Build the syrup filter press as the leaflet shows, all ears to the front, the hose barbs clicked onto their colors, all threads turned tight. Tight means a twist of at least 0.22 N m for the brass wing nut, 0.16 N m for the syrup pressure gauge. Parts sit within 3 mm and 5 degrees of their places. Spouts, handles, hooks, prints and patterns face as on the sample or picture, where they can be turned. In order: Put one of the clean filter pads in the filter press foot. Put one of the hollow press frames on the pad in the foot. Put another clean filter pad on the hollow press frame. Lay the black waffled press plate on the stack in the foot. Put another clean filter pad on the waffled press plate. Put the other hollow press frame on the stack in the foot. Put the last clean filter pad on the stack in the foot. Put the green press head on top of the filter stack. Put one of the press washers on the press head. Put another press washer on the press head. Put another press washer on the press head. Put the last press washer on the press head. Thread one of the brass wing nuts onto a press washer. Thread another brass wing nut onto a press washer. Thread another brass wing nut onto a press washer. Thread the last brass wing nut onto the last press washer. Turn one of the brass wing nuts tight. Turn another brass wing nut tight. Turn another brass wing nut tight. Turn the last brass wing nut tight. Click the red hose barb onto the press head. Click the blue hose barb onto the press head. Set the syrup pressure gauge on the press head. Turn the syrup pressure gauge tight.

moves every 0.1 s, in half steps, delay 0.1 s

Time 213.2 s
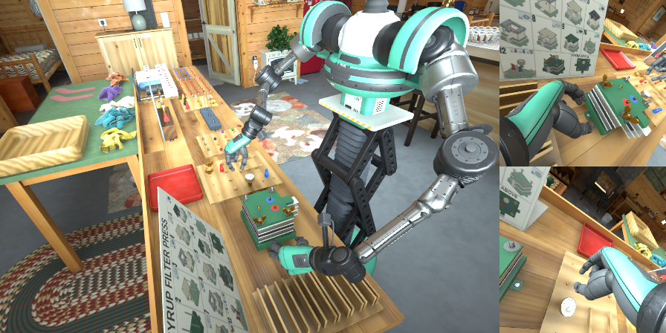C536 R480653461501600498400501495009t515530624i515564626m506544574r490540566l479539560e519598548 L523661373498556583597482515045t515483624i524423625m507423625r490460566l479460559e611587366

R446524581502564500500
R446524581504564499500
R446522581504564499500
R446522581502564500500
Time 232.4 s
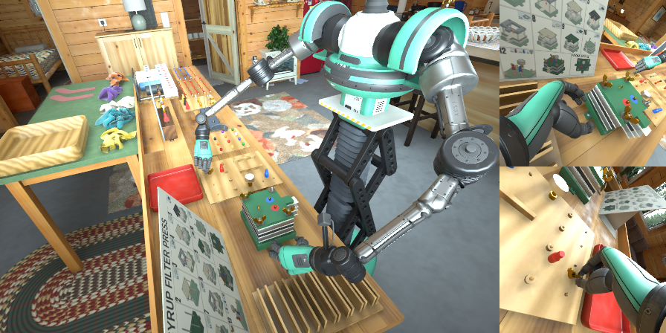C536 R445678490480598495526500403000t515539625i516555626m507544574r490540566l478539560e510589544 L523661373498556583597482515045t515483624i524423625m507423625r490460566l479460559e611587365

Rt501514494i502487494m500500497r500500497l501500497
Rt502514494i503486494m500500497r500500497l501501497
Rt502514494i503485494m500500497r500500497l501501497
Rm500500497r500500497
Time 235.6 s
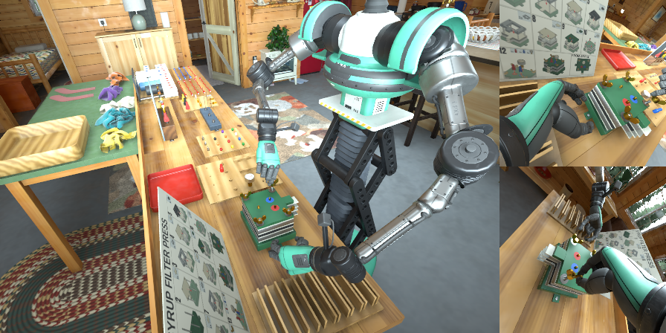C536 R512647427482598491516494402000t515541624i518555625m507545563r490542556l478542551e510590539 L523661373498556583597482515045t515483624i524423625m507423625r490460566l479460559e611587365

R500500500t504514495r500501500
hold
hold
hold
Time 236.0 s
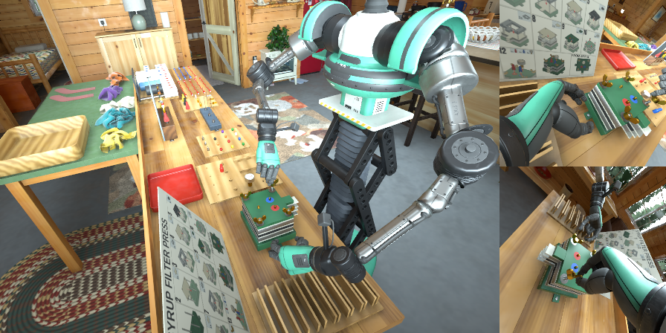C536 R512647427482598491516494402000t516541624i518555625m507545563r490543556l478542551e510590539 L523661373498556583597482515045t515483624i524423625m507423625r490460566l479460559e611587365

hold
R498504502496502501500
R497508503493504504500
R497508503492502502500
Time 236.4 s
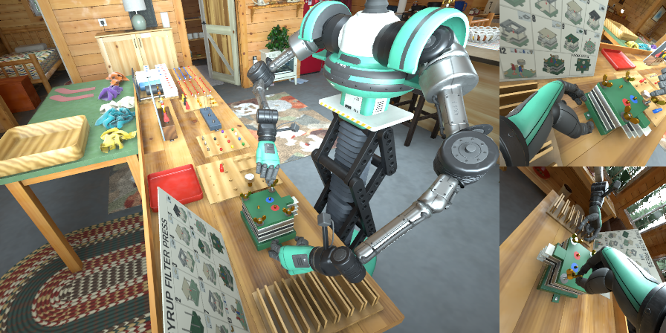C536 R511648428481597488515491402000t516541624i518555625m507545563r490543556l478542551e511591540 L523661373498556583597482515045t515483624i524423625m507423625r490460566l479460559e611587365

R497508503494502501500
R497510503
R500510500
R500512500
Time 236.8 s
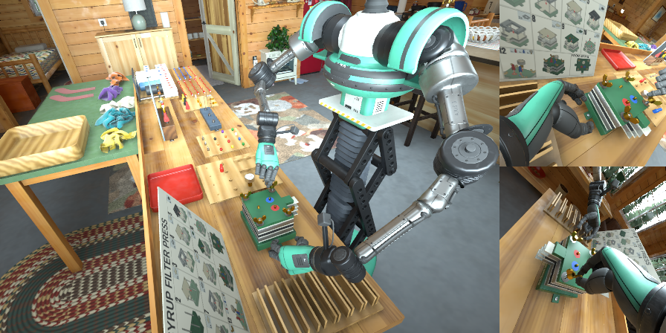C536 R511650428480597486514489402000t516541624i518555625m507545563r490543556l478542551e512592541 L523661373498556583597482515045t515483624i524423625m507423625r490460566l479460559e611587365

R500514500
hold
hold
hold
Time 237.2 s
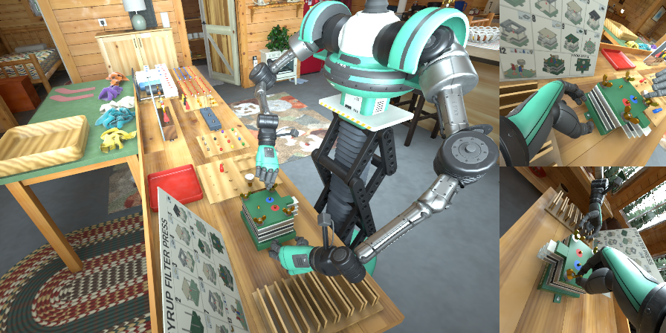C536 R511652428480597486514489402000t516541624i518555625m507545563r490543556l478542551e512593541 L523661373498556583597482515045t515483624i524423625m507423625r490460566l479460559e611587365

hold
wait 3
Rt502507498i500493498
Rt501500500i500499500
Rt500499500i500501500
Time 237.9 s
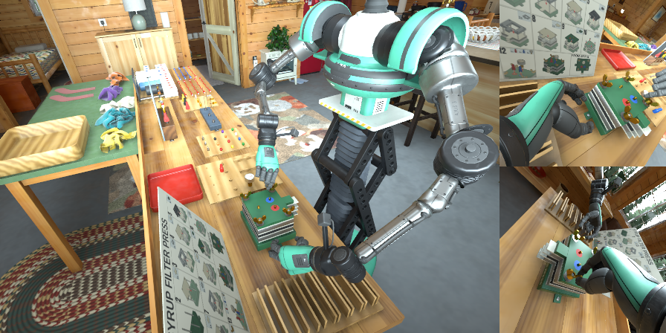C536 R511652428480597486514489402000t516540625i517555626m507545563r490543556l478542551e512593541 L523661373498556583597482515045t515483624i524423625m507423625r490460566l479460559e611587365

Rt500499500i500502500
Rt500499500i500502500
Rt500498500i500503500
Rt500491500i499507500m500498503r500498503l500499501
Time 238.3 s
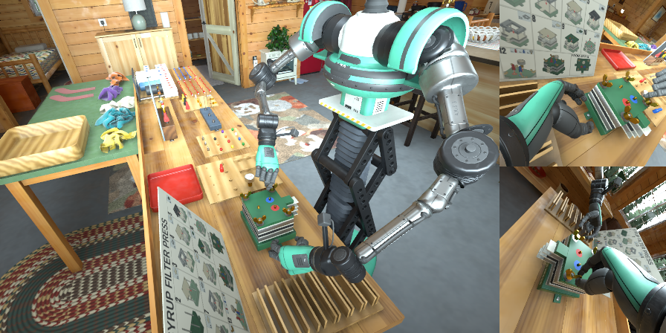C536 R511652428480597486514489402000t516538625i517558626m507545563r490543556l478542551e512593541 L523661373498556583597482515045t515483624i524423625m507423625r490460566l479460559e611587365

Ri498506500m500498507r500499503l501498505
Rt499494500m500498507r500498506l500499504
Rm499500507r500500504l500499503
Rm499501504r500500502l500500502
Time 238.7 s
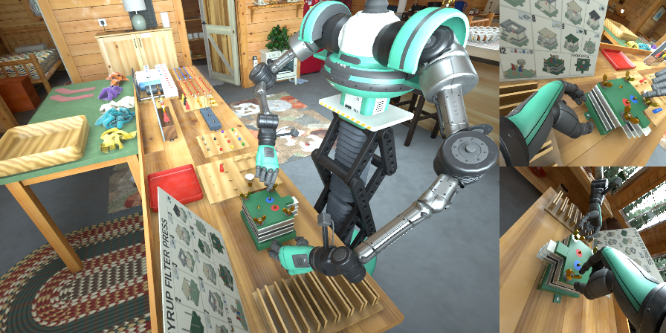C536 R511652428480597486514489402008t515530625i516564626m507542570r490541561l478540555e512593541 L523661373498556583597482515045t515483624i524423625m507423625r490460566l479460559e611587365

Rm500500502r500500502
Rm500501502r500500502l501500502
Rr500500502
R500490500500498500500r500500502l500500502
R500472500500496498500l500500502
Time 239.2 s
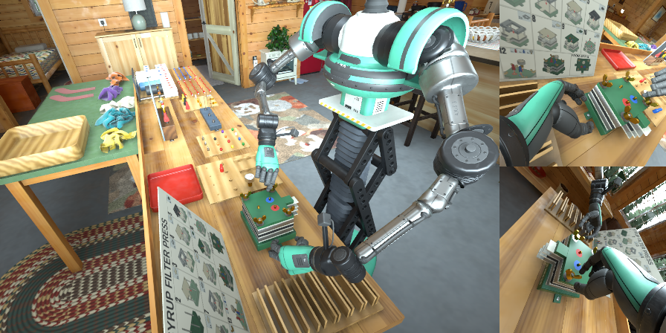C536 R511651428480597486515489402009t515530625i516564626m506544574r490541564l478540558e512592541 L523661373498556583597482515045t515483624i524423625m507423625r490460566l479460559e611587365

R500466500499484494500
R500476498498466490500r500499501
R499484494497456486500
R496486493497452484500
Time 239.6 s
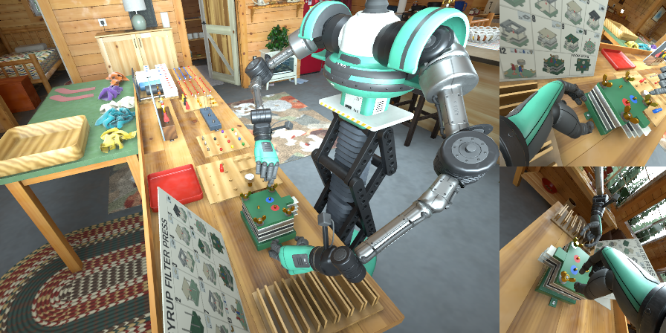C536 R511646427490598482534486407009t515530625i516564626m506544574r490540566l478539560e507585540 L523661373498556583597482515045t515483624i524423625m507423625r490460566l479460559e611587365

R498488490497458486500
R500490492497468488500
R501492496498480492500
R502496500499490496500
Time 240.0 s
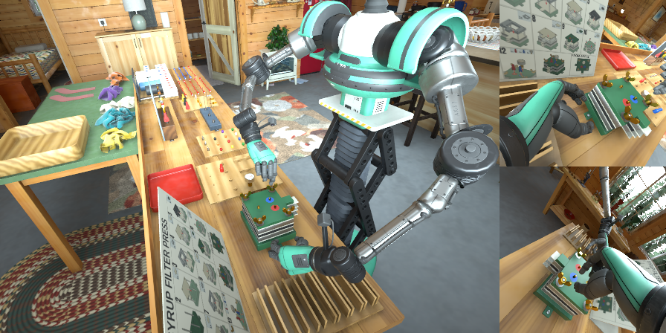C536 R511644426503598479555481418009t515530625i516564626m506544574r490540566l478539560e505584535 L523661373498556583597482515045t515483624i524423625m507423625r490460566l479460559e611587365

hold
hold
hold
Rt504502500i500503500m500500501
Rt527512497i499525500m499502517r500499505l501500501
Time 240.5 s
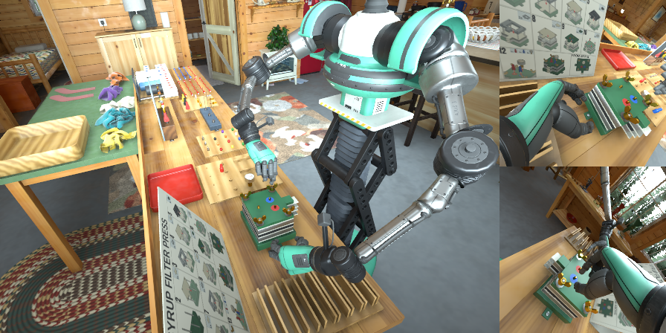C536 R512644426504598479556481419009t516530625i516564626m506544574r490540566l478539560e506585535 L523661373498556583597482515045t515483624i524423625m507423625r490460566l479460559e611587365

Rt546531485i502552492m498527544r498509535l500498513
Rt545548469i508563480m497579544r494551554l493520540
Rt520556458i509549475m499598514r493595531l483563537
Rt496545463i508525483m500580481r493588500l479578512
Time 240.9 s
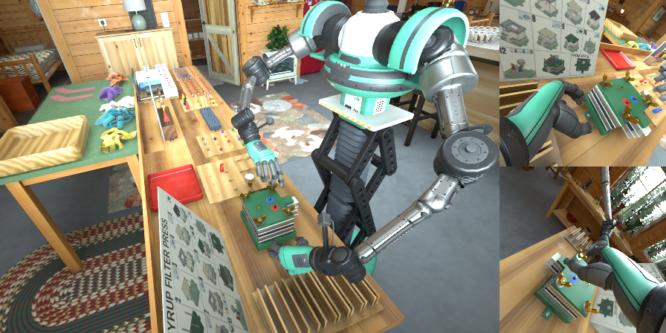C536 R512644426504598479555481419030t571577595i522630609m503616626r484589622l472561601e506585535 L523661373498556583597482515045t515483624i524423625m507423625r490460566l479460559e611587365

Ri505510492m501537477r499549482l486561486
Rt491508495i501499502m501510491l496525485
Rt497494505i495479517m500482512r502494504
Rt494479512i490447526m499428519r503455516l503480512
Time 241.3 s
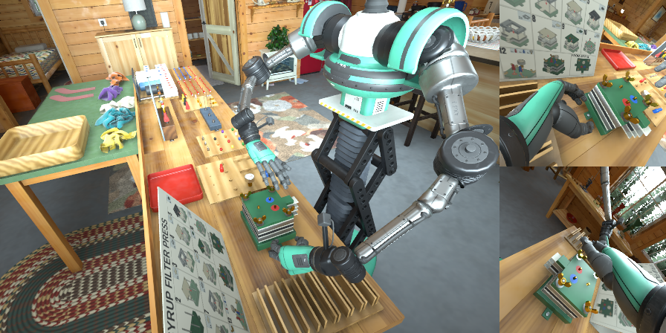C536 R512644426504598479555481419025t558600578i524633608m504647608r483636606l459620588e506585535 L523661373498556583597482515045t515483624i524423625m507423625r490460566l479460559e611587365

Rt485466511i493423519m501400486r505414495l512439511
Rt473457502i497433506m503420456r506417458l517423481
Rt473463494m503465455r505452451l514445459
Rt481476495l509480466
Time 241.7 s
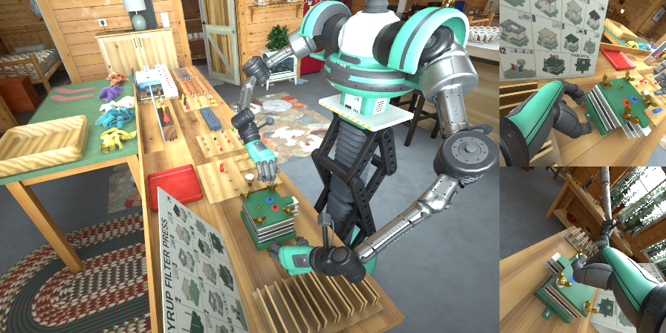C536 R512644426504598479555481419000t532556585i517552626m506544581r490541579l475540577e506585535 L523661373498556583597482515045t515483624i524423625m507423625r490460566l479460559e611587365

Rt489489495i501495499m500499493l503498487
Rt495497497r500500494l501500495
Rt498498498i500498500 Lt505498500i500496500m500499500
Rt499499499r500501496l500501497 Lt530483498i501480499m500487502r500501504l500501501
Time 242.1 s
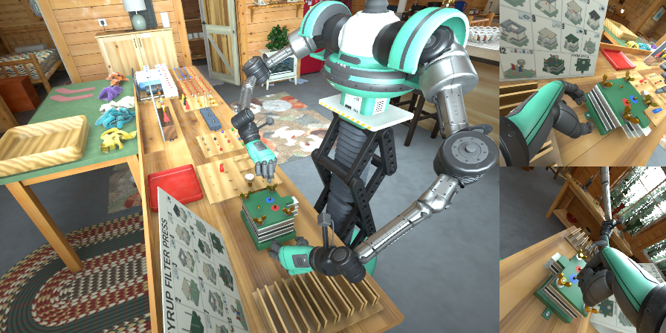C536 R512644426504598479555481419000t522545581i518548625m506543575r490540567l478538561e506585535 L523661373498556583597482515045t516483624i524422625m507423625r490460566l479460559e611587365

Lt549461486i502459491m499461500r498491534l499500516
Rl500500499 Lt547442468i502447478m498440488r494449553l492480540
Ri500499500 Lt518435456i501459477m498442476r493405531l482437537
Lt489447461m498464478r493412500l480423510
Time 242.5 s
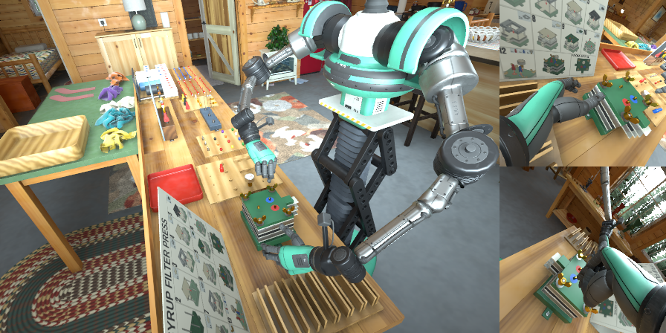C536 R512644426504598479555481419000t521544580i517548625m506543575r490540566l478539560e506585535 L523661373498556583597482515045t573426595i526368607m505363616r484411622l472439601e611587365

Ri500499500 Lt486472478i501491491m499485487r499451482l485442487
Lt493492495i499500500m500497497l495476486
Ri500501500 Lt499508507i494521517m499522515r501506504l499495496
Lt494522513i490554528m499570520r503545516l503521512
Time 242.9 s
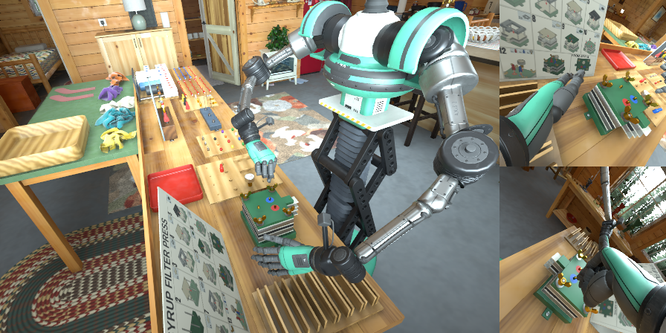C536 R512644426504598479555481419000t521544580i517547624m506543575r490540566l478539560e506585535 L523661373498556583597482515026t559400578i524365606m504354609r483364605l457381589e611587365

Ri500501500 Lt482535511i493581521m501599487r506586496l512558511
Lt470543501i497569506m503579458r506583459l519575480
Ri500502501 Lt472536494m502536456r504548452l515554459
Ri500502501 Li501513497r502512470l510520462
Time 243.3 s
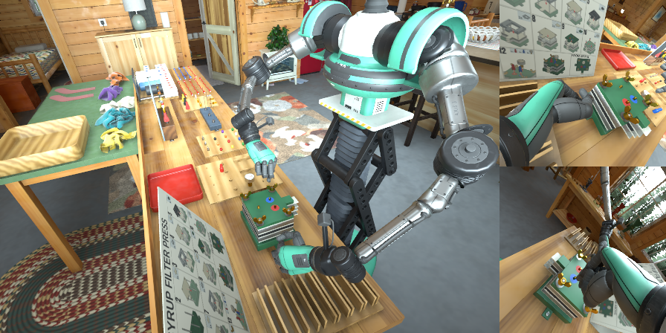C536 R512644426504598479555481419000t521544580i518546624m506543575r490540566l478539560e506585535 L523661373498556583597482515000t532445585i517451625m506455584r489459579l475460577e611587365

Lt490511496m500502493
Lt493505497i499497501m501500495r500500494l501500495
R500500500500498500500 L497494503497502503500t495503497i499498500r500500495
R502502500500492498500 L493484508487504507500t499501499
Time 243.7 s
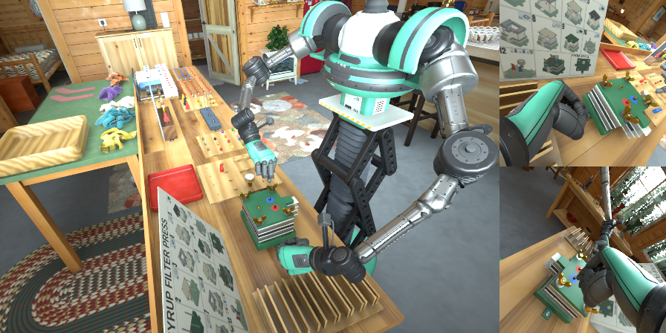C536 R512644426504598479556481419000t521544580i518547624m506543575r490540566l478539560e506585534 L522661374498556582597483514000t523456583i517453624m506456575r490460568l478462560e612587365

R502502500499486496500 L488470513476506513500t499500498i500499500
R502502500499482494500 L484460520467508519500
R500504498498478492500 L481454525462510523500t499499498
R502506498498474492500 L477452528456512524500t499499498i500498501
